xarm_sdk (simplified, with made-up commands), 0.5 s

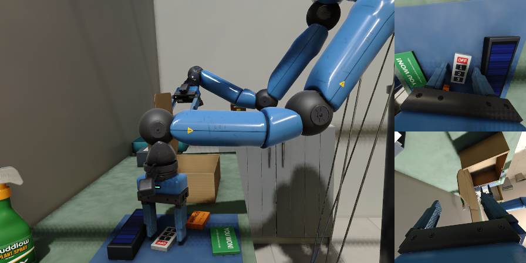R 624 -194 237, 27 70 -66, -93 36 0, 94. L 598 326 31, 0 0 -100, 96 -28 0, 59. Base. Camera 479 854 329, 8 -98 -16, -100 -7 -6
right.set_servo_cartesian([623.6, -194.3, 236.6, -179.8, 48.9, -110.9])
right.set_gripper_position(850)
left.set_servo_cartesian([597.5, 326.4, 31.5, -180.0, 0.0, 74.0])
left.set_gripper_position(534)
base.move(0.0, 0.0, 0.0)

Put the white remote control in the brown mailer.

right.set_servo_cartesian([623.4, -194.5, 236.7, -179.8, 48.9, -110.9])
left.set_servo_cartesian([597.3, 327.2, 21.5, -179.9, 0.0, 74.0])
left.set_gripper_position(289)
base.move(-0.1, -0.1, 0.0)
